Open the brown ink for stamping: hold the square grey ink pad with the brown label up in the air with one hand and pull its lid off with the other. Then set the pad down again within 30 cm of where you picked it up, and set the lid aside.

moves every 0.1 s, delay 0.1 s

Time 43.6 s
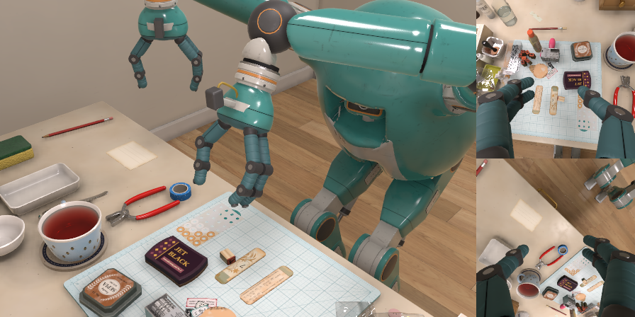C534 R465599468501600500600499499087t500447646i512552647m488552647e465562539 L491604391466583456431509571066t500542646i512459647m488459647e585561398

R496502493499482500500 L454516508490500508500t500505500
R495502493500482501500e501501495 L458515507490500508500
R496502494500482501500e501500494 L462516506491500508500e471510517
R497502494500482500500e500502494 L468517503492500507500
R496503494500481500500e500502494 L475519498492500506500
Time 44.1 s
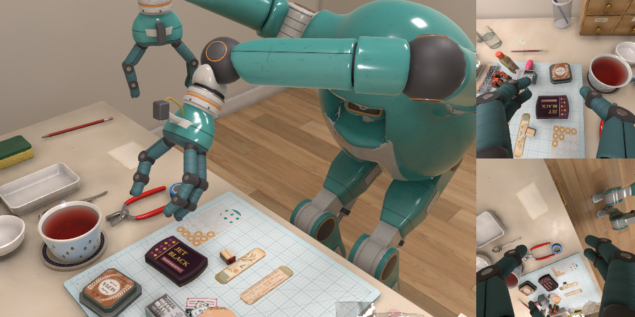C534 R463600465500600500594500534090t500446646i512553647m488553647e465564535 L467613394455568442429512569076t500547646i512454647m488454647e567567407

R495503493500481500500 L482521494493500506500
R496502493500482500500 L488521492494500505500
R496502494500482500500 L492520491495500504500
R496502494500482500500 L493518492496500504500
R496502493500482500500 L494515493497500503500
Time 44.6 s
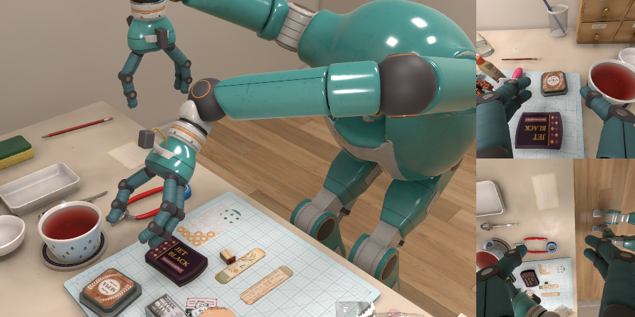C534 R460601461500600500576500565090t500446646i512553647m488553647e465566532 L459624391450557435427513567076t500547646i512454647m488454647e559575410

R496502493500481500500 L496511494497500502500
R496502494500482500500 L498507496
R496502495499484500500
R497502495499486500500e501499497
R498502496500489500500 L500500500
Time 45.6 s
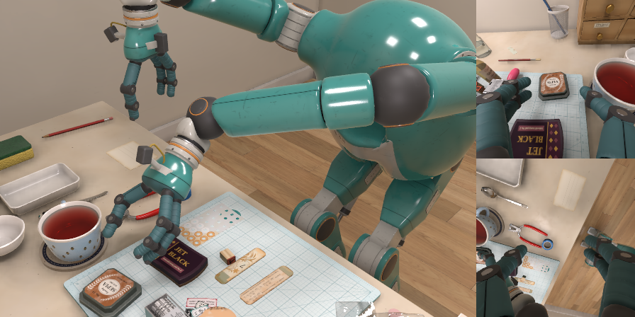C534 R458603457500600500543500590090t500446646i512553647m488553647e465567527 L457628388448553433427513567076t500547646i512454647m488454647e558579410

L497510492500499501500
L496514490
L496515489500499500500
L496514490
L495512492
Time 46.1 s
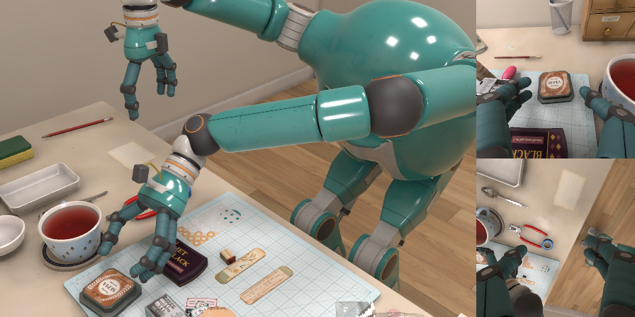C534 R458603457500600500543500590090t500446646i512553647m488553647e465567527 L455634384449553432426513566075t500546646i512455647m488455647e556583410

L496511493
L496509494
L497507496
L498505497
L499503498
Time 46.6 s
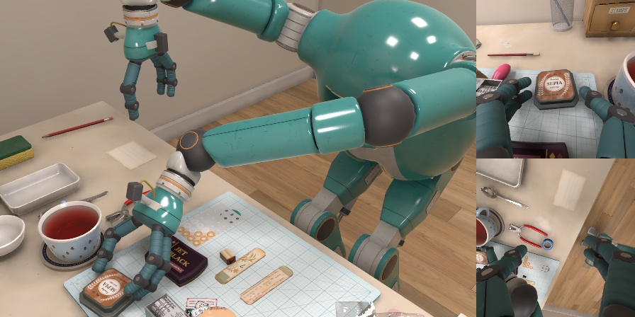C534 R458603457500600500543500590090t500446646i512553647m488553647e465567527 L453639381449553432426513566075t500546646i512455647m488455647e554588411

hold
hold
Lt500497500i500504500m500504500
Lt500489500i500512500m500512500
Lt500488500
Lt500491499i500506499m500506499
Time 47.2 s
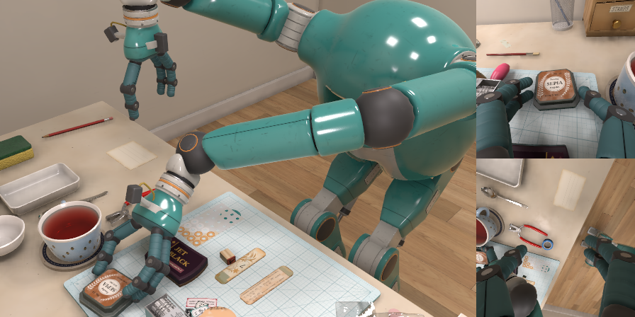C534 R458603457500600500543500590090t500446646i512553647m488553647e465567527 L453640380449553432426513566067t500543646i512459647m488459647e554588411

Lt500476494i500516496m500519496
Lt500464487i500526493m500530492
L500501500t500465487i500524494m500533492
Lt500469489
Lt500479494i500502501m500533494
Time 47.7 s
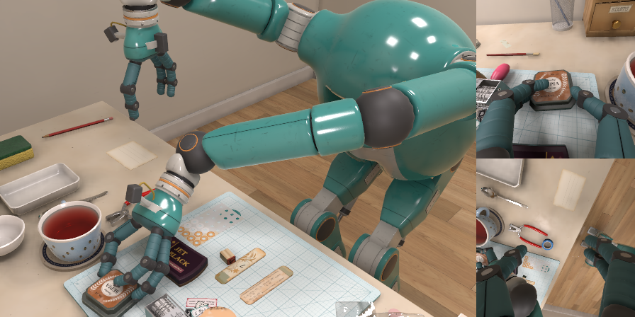C534 R458603457500600500543500590090t500446646i512553647m488553647e465567527 L453640380449553432426513566041t500530644i512486641m488457646e554588411

Lt500487498i500493504m500529496
Lt500494499i500488504m500524497
Rt500502500i500498500m500498500 L499499500t500493499i500490503m500528496
R502500497t500507500i500496500m500496500 L499492500t500479494i500503499m500537492
R506500493t500502500i500498500m500498500 L501484502t500465486i500516494m500544487
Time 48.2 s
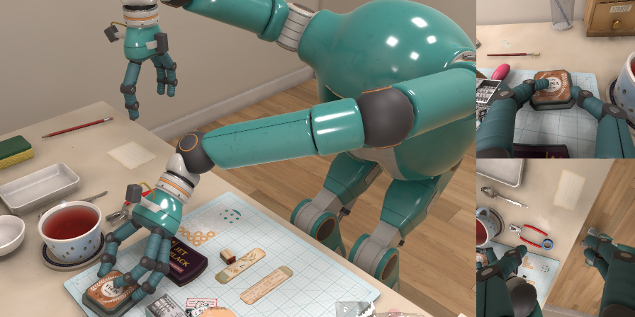C534 R458603457500600500543500590090t500446646i512553647m488553647e465567527 L453640380449553432426513566046t500532645i512481644m488458647e554588411

R509500489t500507500i500495500m500495500 L509476506500504500500t500463485i500517493
R510501487t500498500i500501500m500501500 L516471511500508500500t500463484m500545486
R512501485i500501500m500501500 L522469515500511500500t500466486i500504499m500547485e531470481
R513501483 L525472519500513500500m500549484e535471481
R515501482500501500500 L525479519500515500500
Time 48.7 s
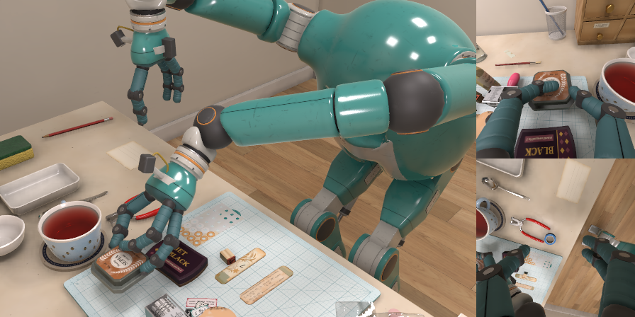C534 R463603451500600500543500590084t500450646i512550647m488550647e467568521 L459627385442553438433513573035t500528644i512497638m488456647e563577405

R516501480 L523484517500517500500
R516502479 L521492514501518500500
R516502479e512497481 L519497513501518500500
R516502480500501500500 L519499514500518500500
R516501480 L519499514500518500500
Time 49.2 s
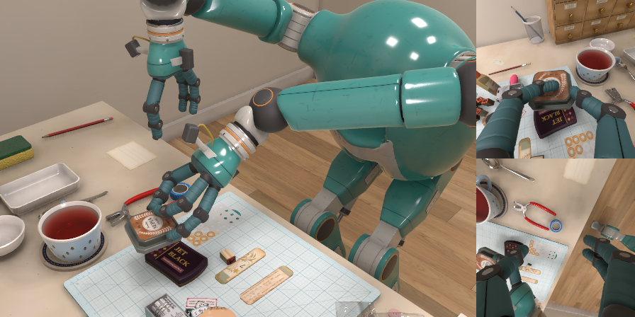C534 R471604440500600500544500590085t500448646i512551647m488551647e473567511 L471619394425553459460513591035t500529644i512497639m488456647e583571395

R516501480 L518499513500518499500
R515501481 L518499513500518499500e528495494
R514501483 L518498514501518500500e527494496
R513501484500501500500 L519498514501518500500
R512501485 L519499513500518500500
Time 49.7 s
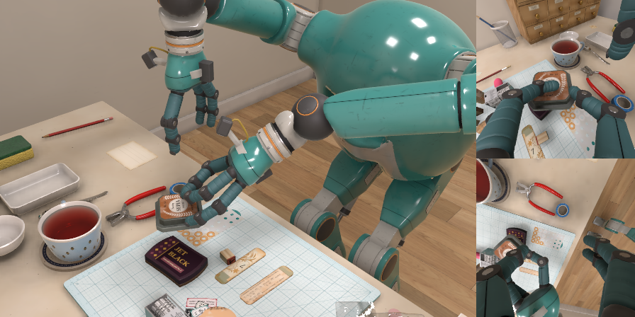C534 R479604429500600500545500589085t500448646i512551647m488551647e481567500 L481619403416553487493513599035t500529644i512497639m488456647e600569390

R511502486 L518500513500518500500
R509503489 L516499512500517500500e517495500
R508504492 L514498511500515500500e515501498
R507505493 L513499510500514500500e514512494
R507507494 L514500511500514500500
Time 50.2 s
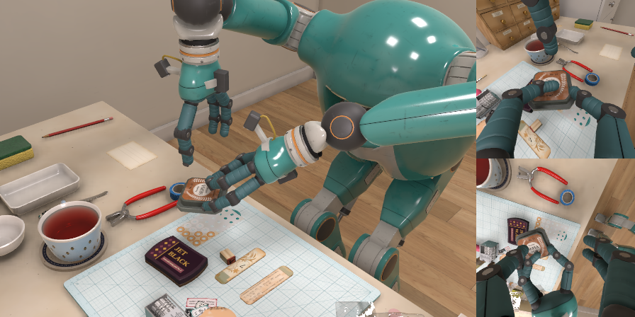C534 R485605422500600500546500589085t500448646i512551647m488551647e487568493 L490618410416553514524513596035t500529644i512497639m488456647e610567389

R507507495 L514499510500514500500
R507508497 L512499510500513500500
R505507498 L509499508500511500500
R504506498 L507499506500508500500
R503504498 L505500504500505500500
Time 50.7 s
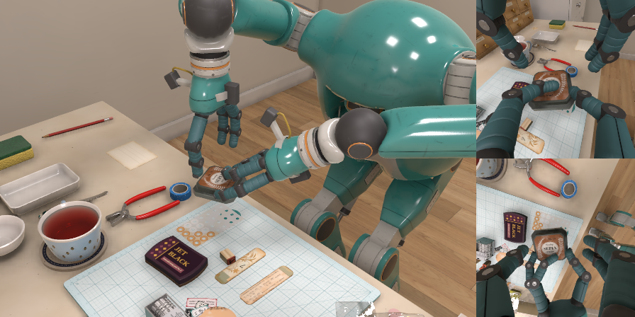C534 R489609420500600500546500589085t500448646i512551647m488551647e487570492 L497617416422553533546513588035t500529644i512497639m488456647e617577385

hold
L500500501500501500500
R500500500
Lt500469487
hold
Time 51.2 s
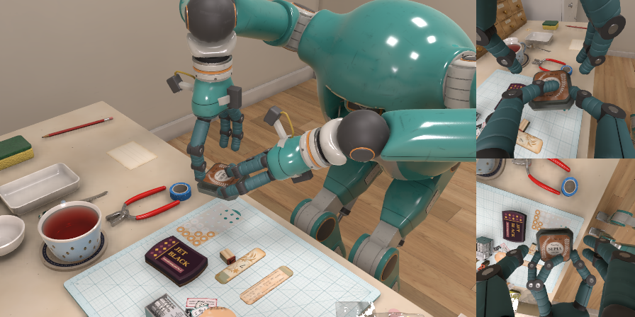C534 R489610419500600500546500589085t500448646i512551647m488551647e488570491 L498617417423553537550513585035t500529644i512497639m488456647e617579385

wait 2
R500506499500501499500t500503500i500499500m500499500
R500512499501501498500t500508500i500495500m500495500
R500515499502500498500t500503500i500498500m500498500
R501514499t500508500i500494500m500494500e499504500
R501512499t500496500i500501500m500501500
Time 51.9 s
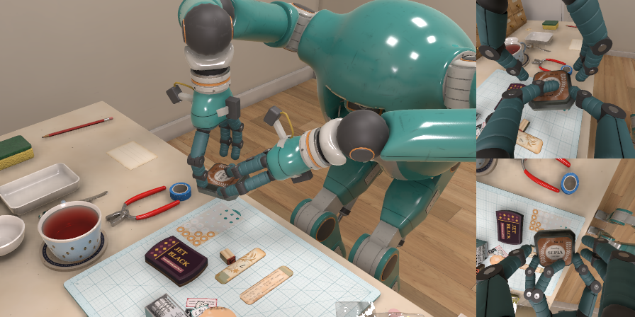C534 R490616419502600502546497589077t500453646i512548647m488548647e487573490 L498617417424553537550513585035t500529644i512497639m488456647e617579385

R500510500
R500509501500500499500
R500507501
hold
hold
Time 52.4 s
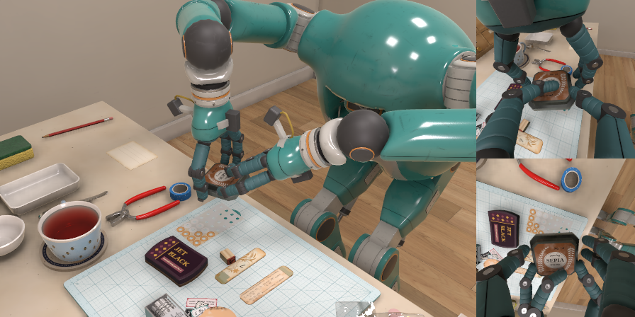C534 R490620419503600502546497589082t500450646i512549647m488549647e486575491 L498617417424553537550513585035t500529644i512497639m488456647e617579385

Rt500505500i500496500m500496500
Rt500506500
Ri500496500m500496500
Rt500498500i500495500m500495500
Ri500495500m500495500
Ri500495500m500495500
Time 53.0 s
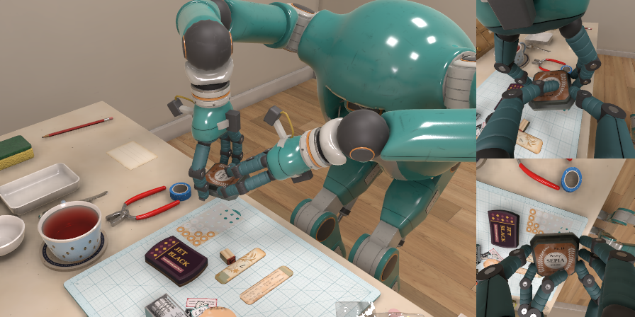C534 R490620419503600502546497589074t500453646i512543647m488543647e485575491 L498617417424553537550513585035t500529644i512497639m488456647e617579385

Rt500501500i500499500m500499500
Rt500517499i500489499m500489499
Rt500533494i500477496m500477496
Rt500542488i500468492m500468492 Lt500469488
hold
Rt500542487i500465491m500465491
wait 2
L500498500
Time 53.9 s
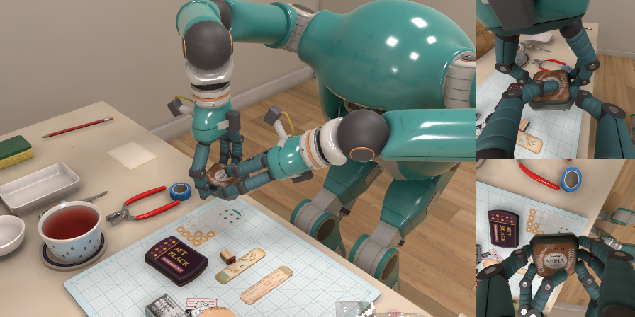C534 R490620419503600502546497589068t500456645i512541647m488541647e486575491 L498617417423553537550513585035t500529644i512497639m488456647e617579385

L500495500
L500493500
L500492500
L500491499
L500494499
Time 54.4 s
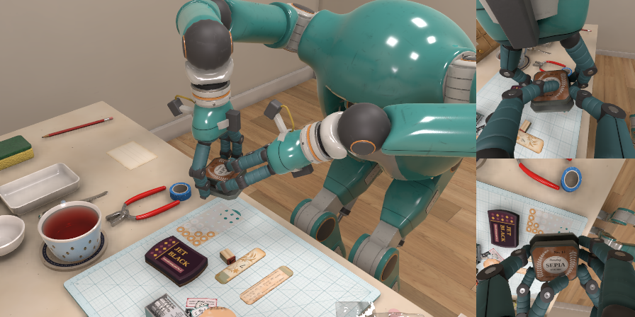C534 R490620419503600502546497589068t500456645i512541647m488541647e486575491 L498614417423553537550513585035t500529644i512497639m488456647e617578385

L500494500
L500495500
L500497500
hold
hold
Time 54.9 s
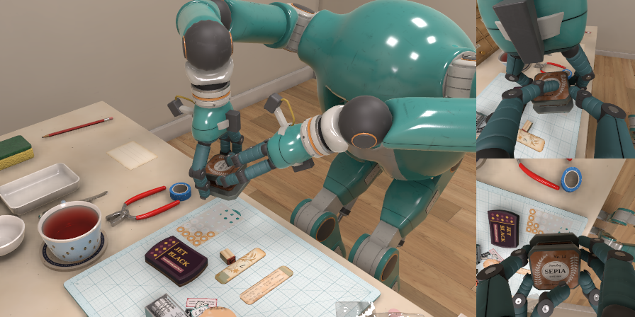C534 R490620419503600502546497589068t500456645i512541647m488541647e485575491 L498612417423553537550513585035t500529644i512497639m488456647e617577385

L509499495
L518499490
L527499485500499500500
R501501499500501500500 L533501482
R505503498500503501500 L534507478500496499500e536501507
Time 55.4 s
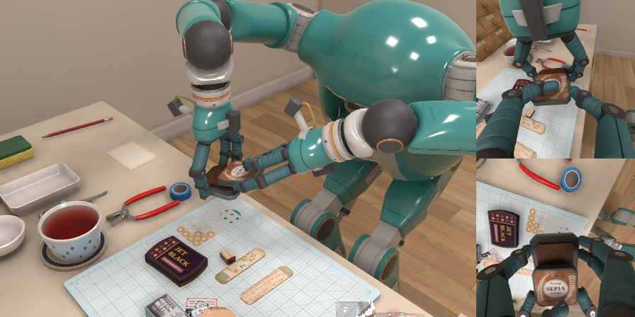C534 R490620419503600502546497589068t500456645i512541647m488541647e485575491 L507611412423553536549513586035t500529644i512497639m488456647e625579386

R511506498501506502500 L532514476500493498500
R517510497501509503500 L529516476500491498500
R521512496501512503500 L528518477499491498500
R523514496501513503500 L526518478499491498500t500470489m500548483
R522513495501512503500 L524517479500492499500
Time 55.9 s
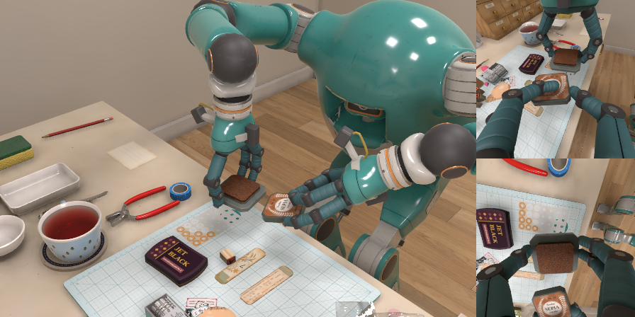C534 R498625417499600504560498580068t500456645i512541647m488541647e488576489 L524619399420555524537513592035t500529644i512497639m488456647e644581390

R519513496500511502500 L522516480500492499500
R516513497500509502500e507502493 L521515482499493498500
R512514498501506502500e507501495 L517515486499494498500
R508515498500504501500 L514515488500495499500
R503516499500502500500 L509516492500497500500
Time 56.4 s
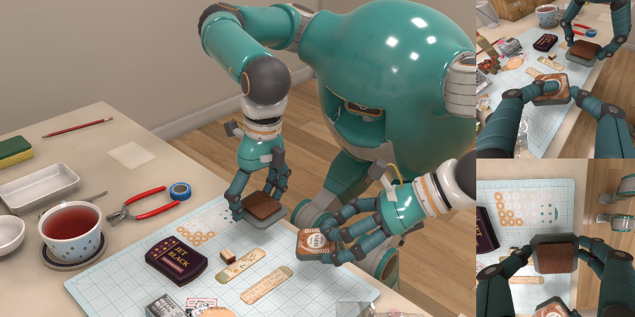C534 R507633415495600505573500569068t500456645i512541647m488541647e492578485 L535628389419557513525513596035t500529645i512497639m488457647e655582395

R501517500 L505518495500498500500
R501514500 L502517497
R500512500 L501516499
R500510500 L501514500
R500507500 L500512500
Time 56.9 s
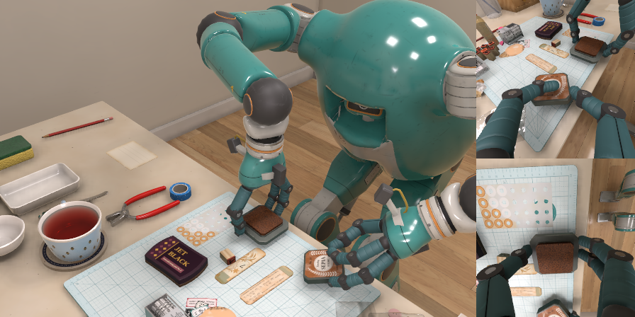C534 R507641415495600505573500568068t500456645i512541647m488541647e491582484 L537637387419557511522513597035t500529645i512497639m488457647e656583395

R500503500 L500510501
R500501500 L500507500
L500504500
L500502500
hold
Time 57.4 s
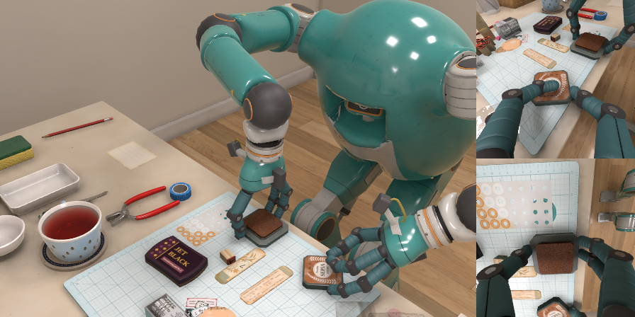C534 R507642415495600505573500568068t500456645i512541647m488541646e491583484 L537641387419557511522513597035t500529645i512497639m488457647e655583395

hold
Rt500532493i500473495m500473495 Lt500476493m500536491
Rt500511499i500491499m500491499 Lt500492498m500513499
Rt500499500i500501500m500501500 Lt500501500i500499500m500499500
Rt500498500i500502500m500502500 Lt500502500i500498500m500499500
Rt500497500i500503500m500503500 Lt500503500i500496501m500498500
